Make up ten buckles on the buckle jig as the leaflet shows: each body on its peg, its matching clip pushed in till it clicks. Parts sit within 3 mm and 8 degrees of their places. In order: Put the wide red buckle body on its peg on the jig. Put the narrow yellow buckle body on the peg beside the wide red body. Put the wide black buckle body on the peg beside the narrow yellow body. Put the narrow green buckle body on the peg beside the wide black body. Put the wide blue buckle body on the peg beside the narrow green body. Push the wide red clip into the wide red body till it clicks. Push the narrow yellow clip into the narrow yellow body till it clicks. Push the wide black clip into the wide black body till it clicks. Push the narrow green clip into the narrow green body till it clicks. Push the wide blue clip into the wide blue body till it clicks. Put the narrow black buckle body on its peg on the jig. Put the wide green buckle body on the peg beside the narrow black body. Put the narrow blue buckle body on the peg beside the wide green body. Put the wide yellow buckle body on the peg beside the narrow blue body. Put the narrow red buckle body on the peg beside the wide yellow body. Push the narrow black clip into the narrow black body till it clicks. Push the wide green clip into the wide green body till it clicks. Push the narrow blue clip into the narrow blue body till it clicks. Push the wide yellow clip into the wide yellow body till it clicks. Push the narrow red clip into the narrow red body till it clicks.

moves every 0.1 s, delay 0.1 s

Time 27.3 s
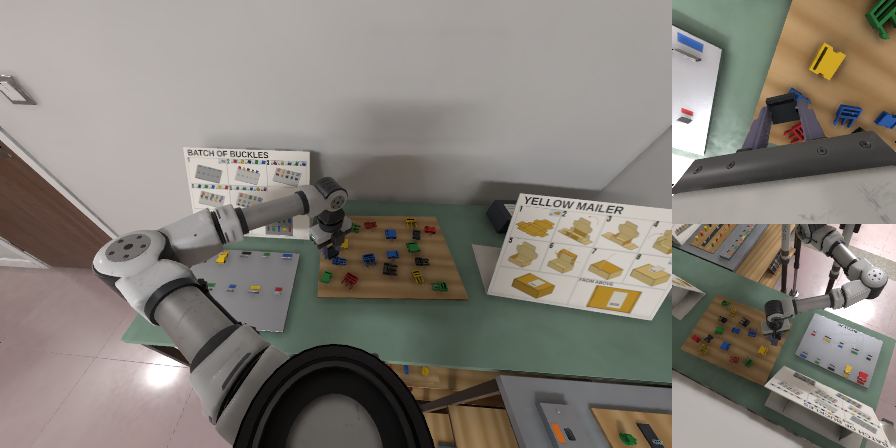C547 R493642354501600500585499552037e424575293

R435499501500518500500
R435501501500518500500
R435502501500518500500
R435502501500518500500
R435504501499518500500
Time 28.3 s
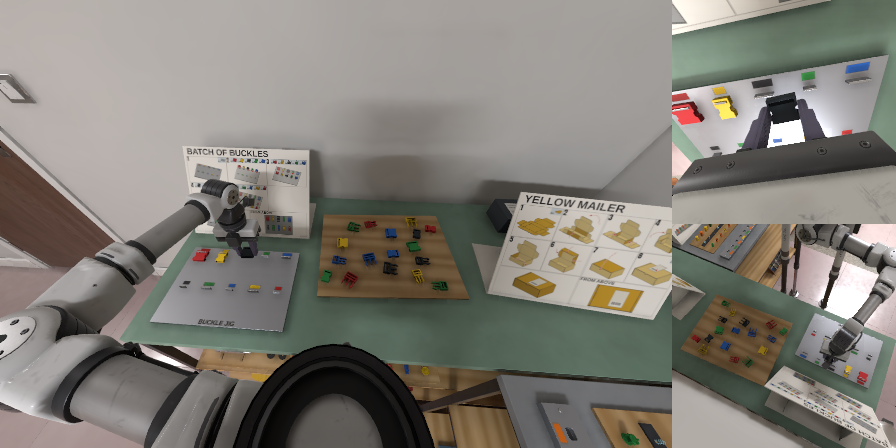C547 R429645355500600500600500494037e414576267

R492501501
hold
hold
hold
hold
hold
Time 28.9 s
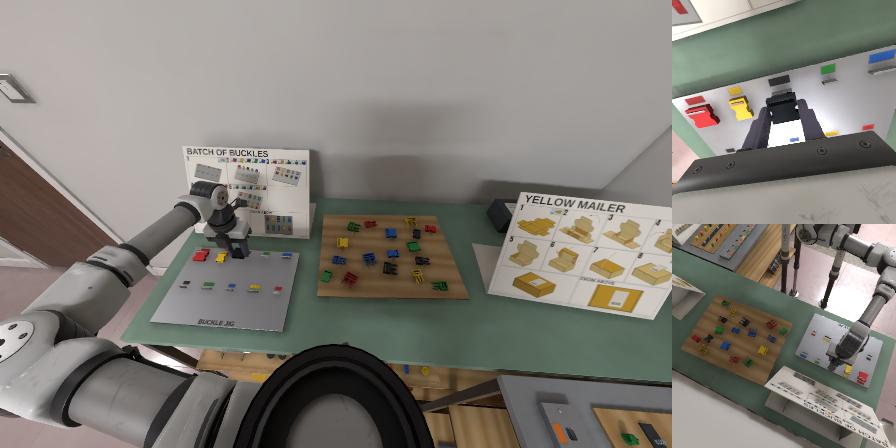C547 R427646355500600500600500493037e414576267

hold
R500505500500501500500
R500511500
R500512500
R501510500
R501509500
R500509500
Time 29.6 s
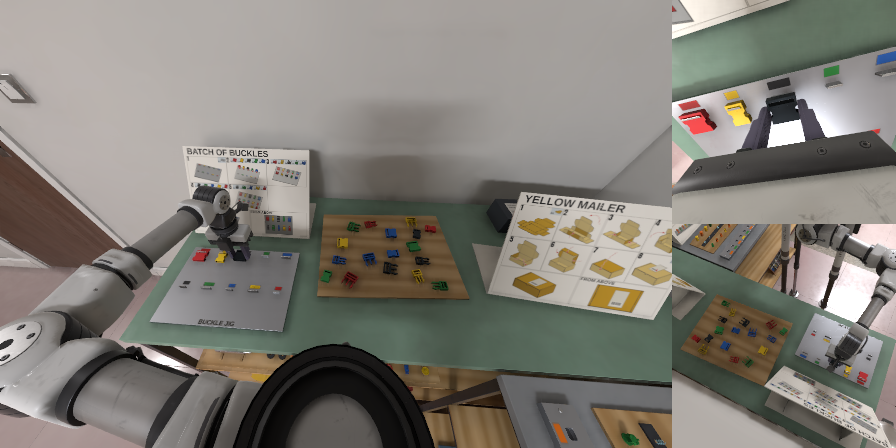C547 R427650355500600500600500492037e414579267

R500508500
R500506500
hold
hold
hold
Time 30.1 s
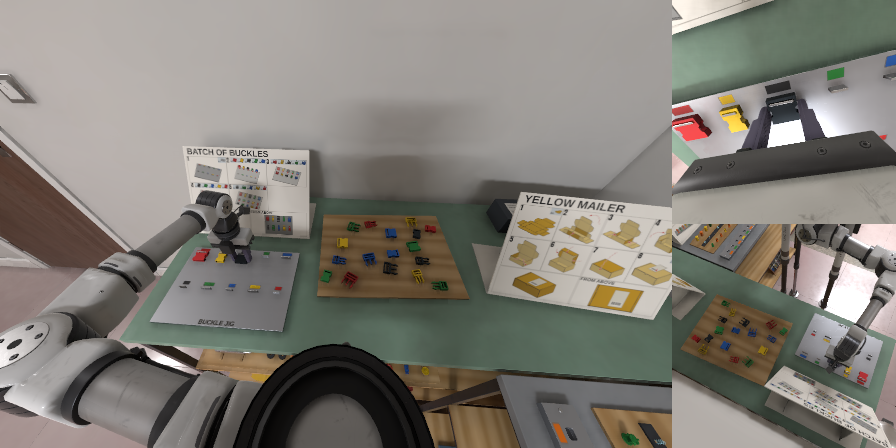C547 R427653355500600500600500492037e414580267

hold
R500501500500500500511
hold
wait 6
R500492500
R502484500
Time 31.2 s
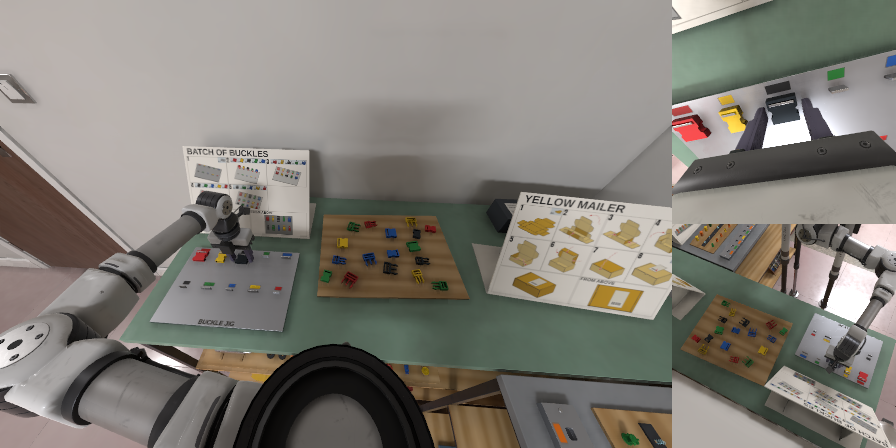C547 R427653355500600500600500492048e414580267

R510478498500501500500
R521478495500502500489
R538482491500504500500
R552487488500505500500
R561493486500506500500
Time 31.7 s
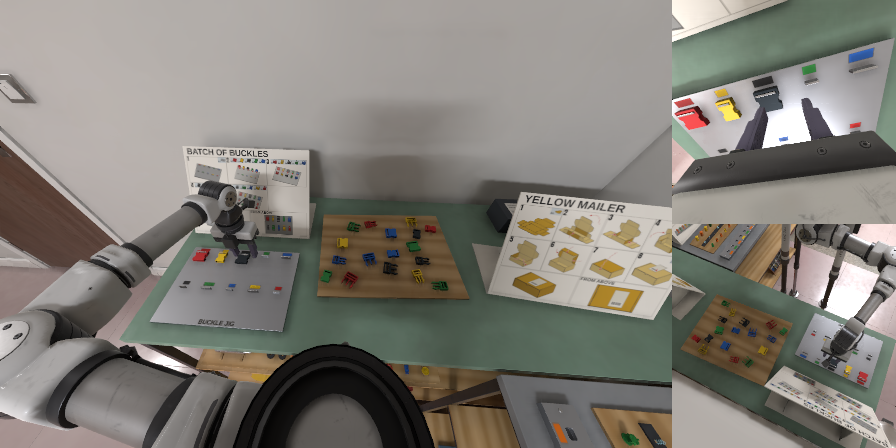C547 R442643352500600500599500487039e414574267

R564497485500507500500
R565501485500507500500
R565503485500507499500e506503522
R565506484499507499500e508508528
R564508485499507499500e510507532
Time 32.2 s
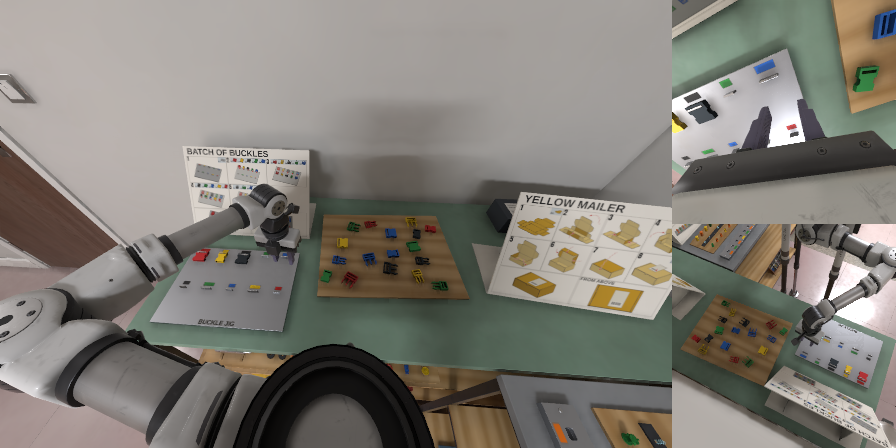C547 R471643345500600501597500477037e417573276

R558509486500506500500e511505532
R549509488500505500500
R533506492
R519505496500502499500
R508503498
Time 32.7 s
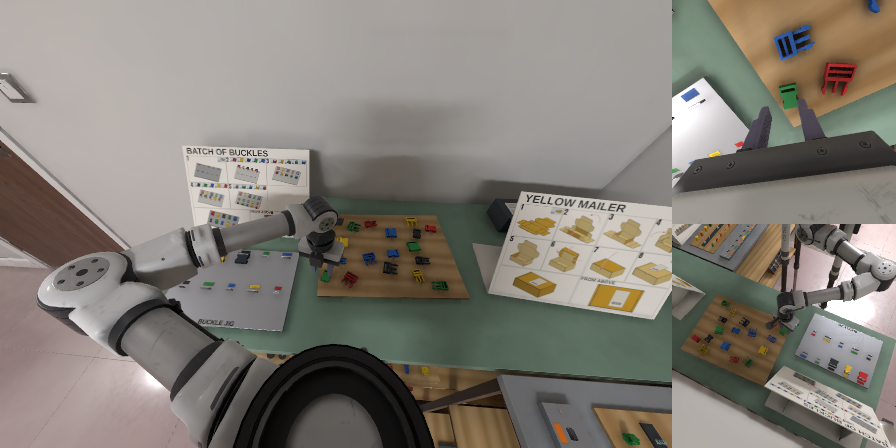C547 R495646339499600500595501469037e422575289

hold
hold
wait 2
R498507502
R498513503
R498516502
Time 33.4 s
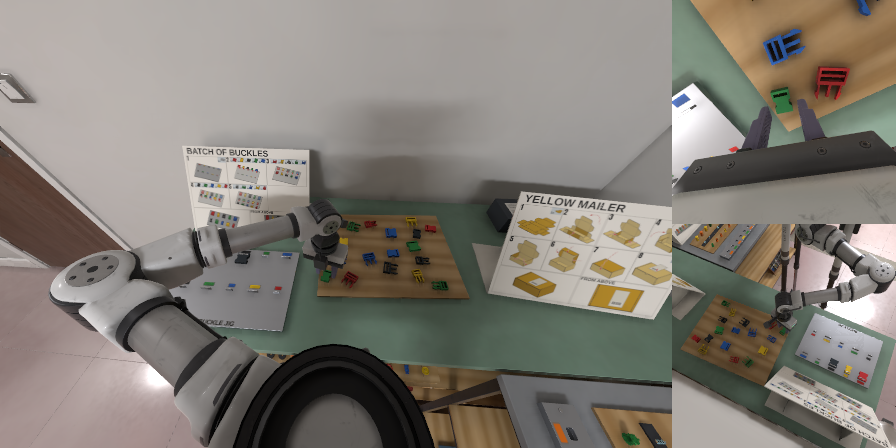C547 R496649340500600500595500468037e422577289

R500514500500500500463
R500510500
R500505500
R500502500
hold
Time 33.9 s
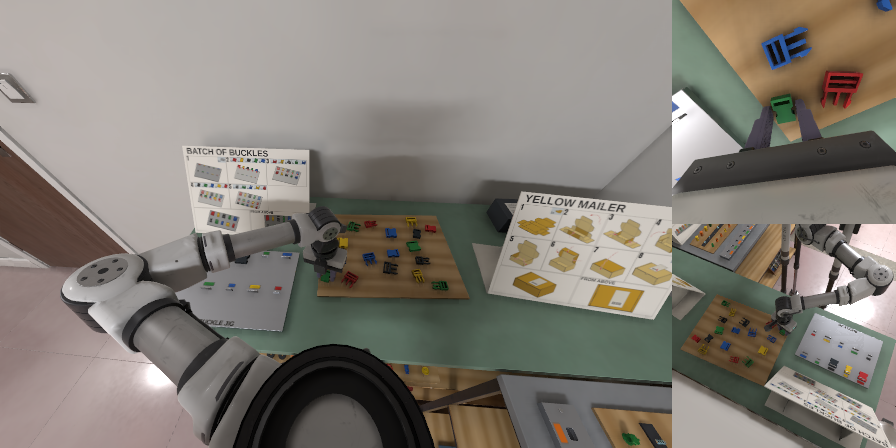C547 R496654340500600500595500468026e422579290

hold
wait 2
R500493500
R498484501
R491477503500499500500
R481476505500497500500
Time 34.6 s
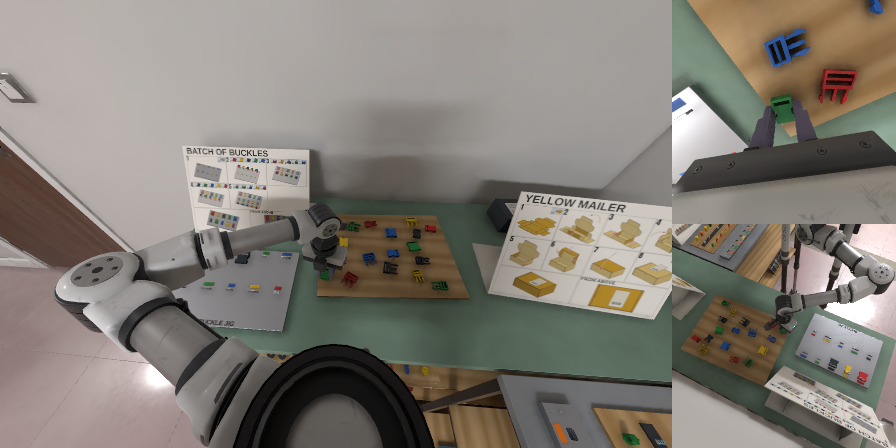C547 R494648340500600500595500468025e422576288

R465480509500495500500
R452486513500493500500
R444493516500492500500
R441499516500491500500
R441503516500491501500e493505479
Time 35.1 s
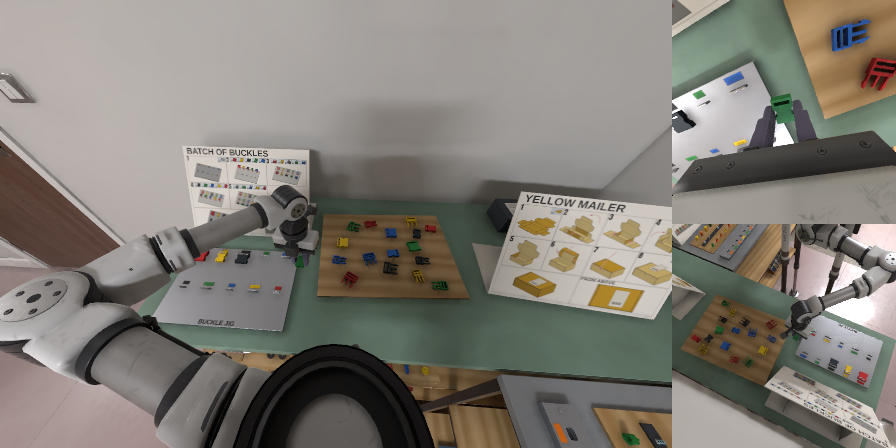C547 R471642347501600500598499480025e417572275

R442505516500492501500
R447506515500493501500
R455506512500494500500
R470504508500496500500
R483503505500497501500
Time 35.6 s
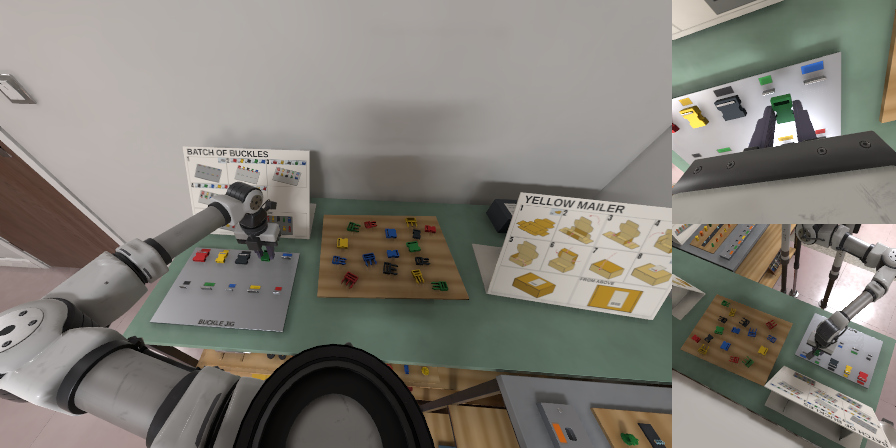C547 R447645353501600500600499492025e415575269

R493502502
hold
hold
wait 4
R500505501
R500511502
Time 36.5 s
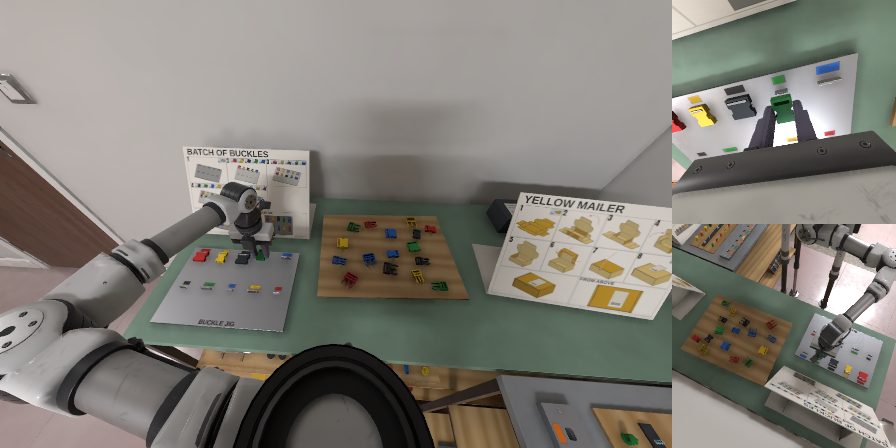C547 R445646354500600500600500493025e415576270

R499512502
R499510501
R500508500
R501509500
R500508500
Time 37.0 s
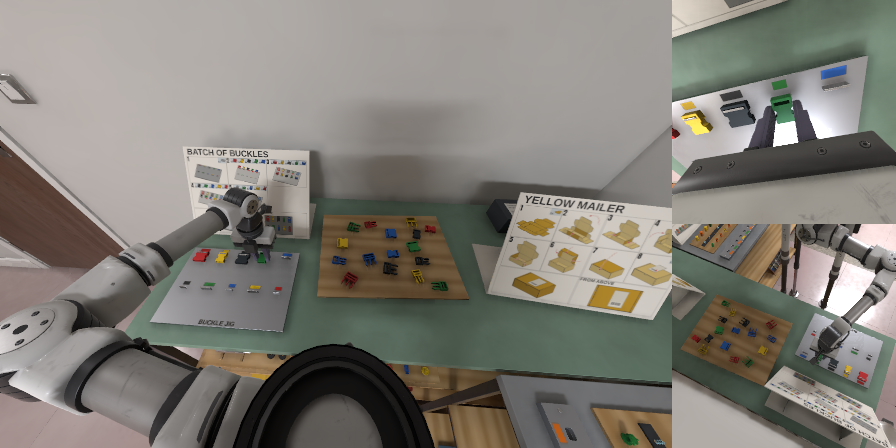C547 R445652354500600500600500493025e415578271

R500506500
R500503500
hold
hold
R500500500500500500511
hold
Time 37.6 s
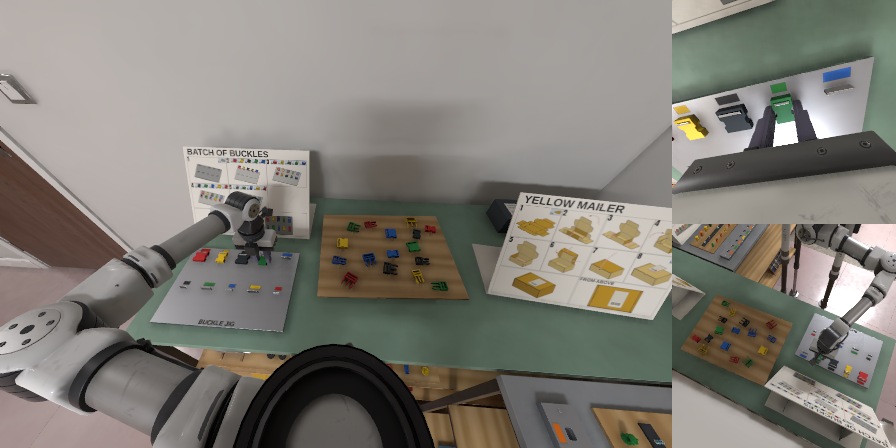C547 R445653354500600500600500493025e415579271

hold
hold
hold
hold
R500492500500500500514
R502484500
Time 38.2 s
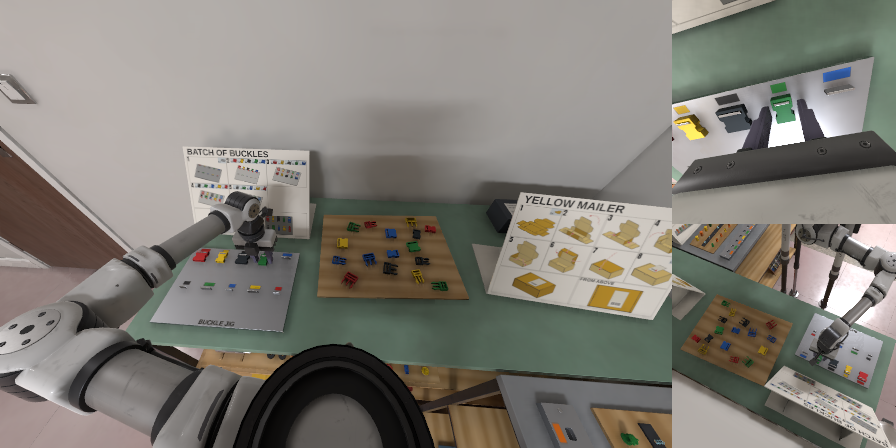C547 R445653354500600500600500493043e415579271

R510479501500496500500
R522479502500491500500
R539482505500484500500
R554487507500478500500
R563493509500474500500
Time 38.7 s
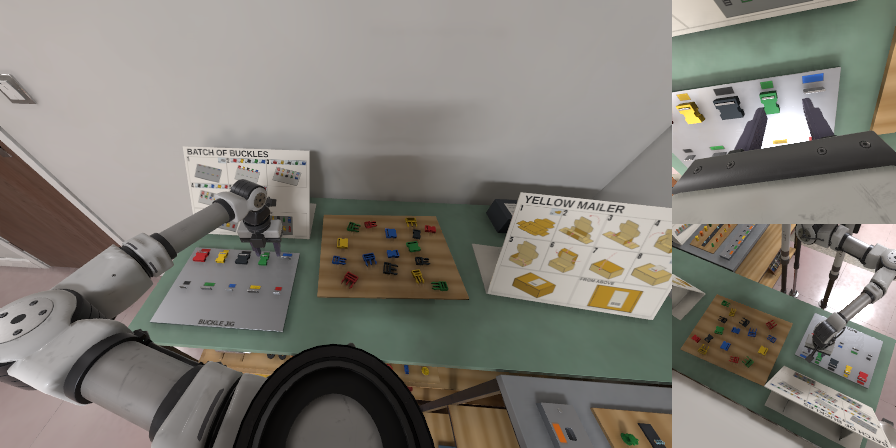C547 R456644356500600500600500509050e417573277

R566497511501472500500
R567499512501472500500
R566500513501472500500
R566500514500472500500
R565500516500472500500e533506547
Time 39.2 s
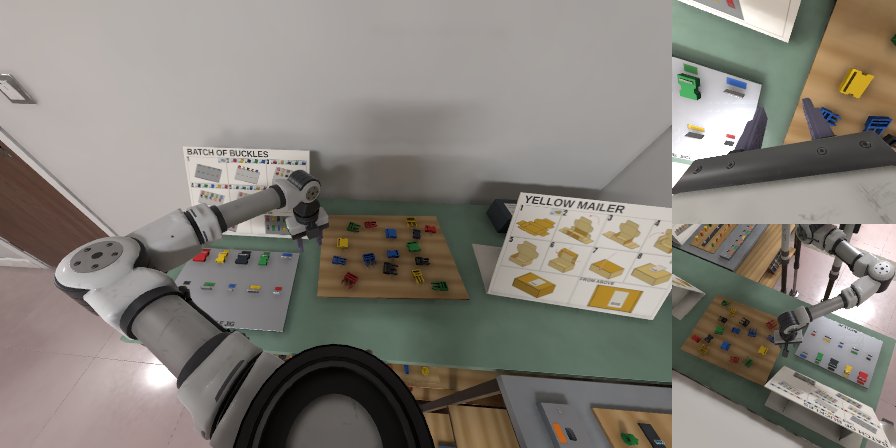C547 R493642362500600500581500558050e429572300

R565500518500472500500e537507546
R565501519501472499500e542503544
R565502520501472500500e548501543
R564503521501472500500
R563505523501472500500
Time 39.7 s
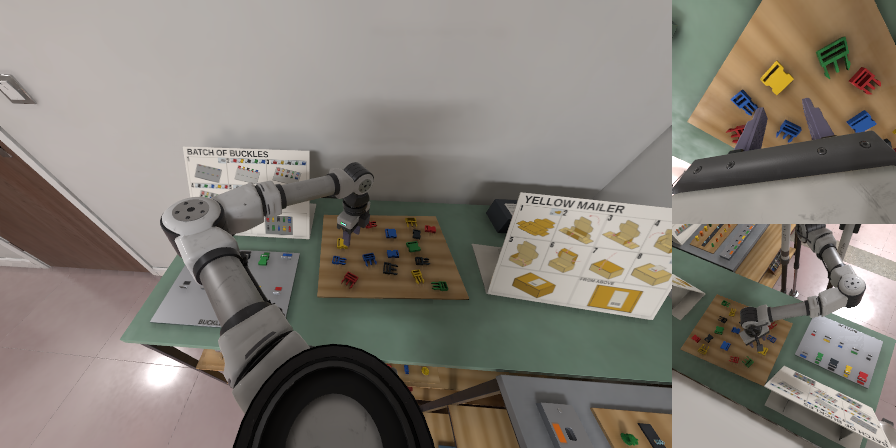C547 R523642371500600500548501588050e451574323

R561508524501472500500
R556509523501475500500
R547509520501479499500
R531507514501485499500
R517505508501491499500
